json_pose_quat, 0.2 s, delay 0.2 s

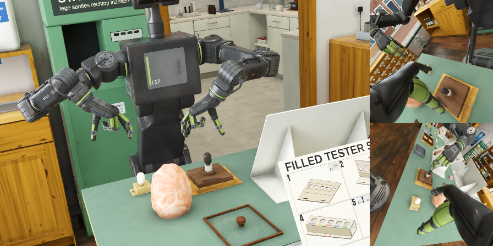R 411 -290 205, 0 0 -100, 32 95 1, 96, tips 18 -10 124, 24 106 124, 6 108 125, -10 40 68, -22 39 63. L 471 0 174, 0 0 -100, 54 84 0, 96, tips 15 12 123, 24 -105 125, 6 -107 126, -10 -40 66, -21 -39 59. Base. Camera 1752 -447 676, -91 27 -32, 32 94 -10
{"right": {"position": [0.411, -0.290, 0.205], "rotation": [0.001, 0.164, 0.987, 0.003], "gripper": 0.096, "thumb": [0.018, -0.010, 0.124], "index": [0.024, 0.106, 0.124], "middle": [0.006, 0.108, 0.125], "ring": [-0.010, 0.040, 0.068], "little": [-0.022, 0.039, 0.063]}, "left": {"position": [0.471, 0.000, 0.174], "rotation": [0.001, -0.282, -0.959, -0.001], "gripper": 0.096, "thumb": [0.015, 0.012, 0.123], "index": [0.024, -0.105, 0.125], "middle": [0.006, -0.107, 0.126], "ring": [-0.010, -0.040, 0.066], "little": [-0.021, -0.039, 0.059]}, "base": [0.000, 0.000, 0.000]}

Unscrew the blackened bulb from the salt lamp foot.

{"right": {"thumb": [0.015, -0.013, 0.123], "middle": [0.006, 0.107, 0.125], "ring": [-0.010, 0.040, 0.066], "little": [-0.021, 0.039, 0.060]}, "left": {"position": [0.472, 0.002, 0.160], "gripper": 0.075, "thumb": [0.015, -0.004, 0.125], "index": [0.024, -0.091, 0.125], "middle": [0.006, -0.094, 0.125], "ring": [-0.010, -0.041, 0.066], "little": [-0.020, -0.039, 0.060]}}
